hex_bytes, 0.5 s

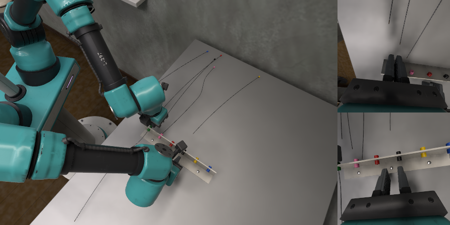R 0 668 162, 36 77 52, 82 0 -57, 20. L -66 663 300, 0 100 0, 82 0 -58, 5. Camera 1564, -2 89 45, 100 2 0

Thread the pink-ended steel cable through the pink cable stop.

800800800800800800C8A800800800800800800D04
